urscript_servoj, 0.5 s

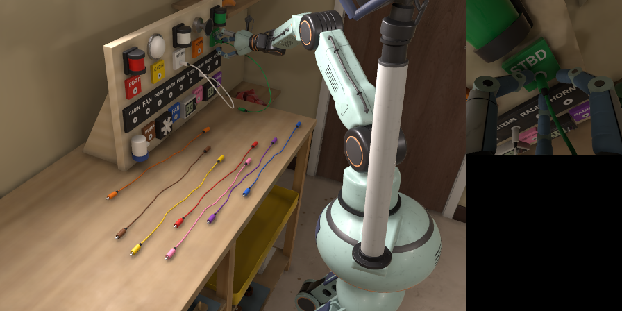R joints 46 47 70 -66 -43 -155, 667 -477 262, 97 -12 -22, -25 -48 -84, 35, tips 0 -24 145, 23 14 146, -22 13 146. Torso joints 283. Base. Camera -104 1043 877, 34 -76 -56, -90 -44 4
servoj([0.7951, 0.8222, 1.2171, -1.1598, -0.7451, -2.6973])
rq_move(192)
set_thumb([0.000, -0.024, 0.145])
set_index([0.023, 0.014, 0.146])
set_middle([-0.022, 0.013, 0.146])
set_torso([0.283])
set_base([0.000, 0.000, 0.0000])

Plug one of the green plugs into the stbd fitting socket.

servoj([0.8748, 0.6893, 1.4525, -1.1378, -0.8502, -2.7849])
rq_move(187)
set_thumb([0.000, -0.028, 0.147])
set_index([0.022, 0.013, 0.146])
set_middle([-0.021, 0.012, 0.146])
set_base([0.000, 0.000, 0.0008])
